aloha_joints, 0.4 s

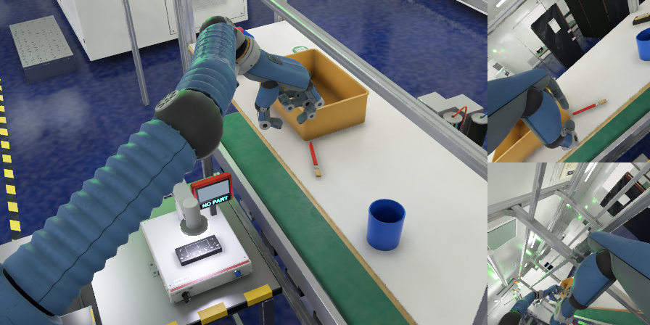R joints 125 55 60 118 76 -13 -68, 615 -13 402, -17 98 -6, 98 18 13, 154, tips 26 -17 196, 37 167 199, 7 168 200, -22 168 194. L joints 111 18 -70 55 -80 72 91, 770 793 102, 8 6 -100, -98 18 -7, 18, tips 29 -44 176, 31 -106 178, 11 -70 120, -18 -64 107. Torso joints 496. Camera 261 -196 885, 28 72 -63, 91 -40 -6
[1.937, 0.319, -1.217, 0.955, -1.405, 1.251, 1.593, 0.12, 0.029, -0.044, 0.176, 0.031, -0.106, 0.178, 0.011, -0.070, 0.120, -0.018, -0.064, 0.107, 2.182, 0.958, 1.044, 2.059, 1.332, -0.233, -1.187, 1.00, 0.026, -0.017, 0.196, 0.037, 0.167, 0.199, 0.007, 0.168, 0.200, -0.022, 0.168, 0.194, 0.496]

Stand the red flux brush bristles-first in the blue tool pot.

[1.907, 0.278, -1.245, 0.953, -1.421, 1.205, 1.537, 0.12, 0.029, -0.044, 0.176, 0.031, -0.106, 0.179, 0.011, -0.069, 0.120, -0.019, -0.064, 0.106, 2.182, 0.957, 1.045, 2.060, 1.332, -0.234, -1.188, 1.00, 0.026, -0.017, 0.196, 0.037, 0.167, 0.199, 0.007, 0.168, 0.200, -0.022, 0.168, 0.194, 0.496]
